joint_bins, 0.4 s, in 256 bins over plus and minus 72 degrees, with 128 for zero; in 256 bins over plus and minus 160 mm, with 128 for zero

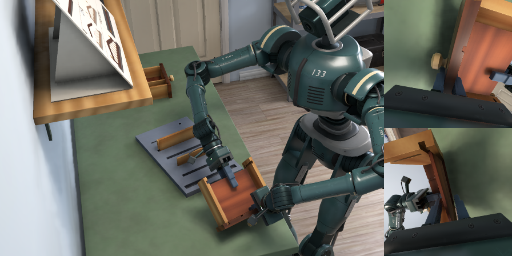R joints 76 28 -91 90 -71 38 -131, 483 63 99, 3 78 -63, -3 -63 -78, 30. L joints 83 53 -105 94 -56 50 -161, 467 162 48, -2 -63 -77, -3 -77 64, 16. Torso joints 415. Base. Camera 1258 1126 1281, -42 -70 -58, -83 55 -6

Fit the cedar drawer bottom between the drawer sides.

137 144 129 140 134 136 137 70 128 128 128 128 128 128 128 0 128 128 128 128
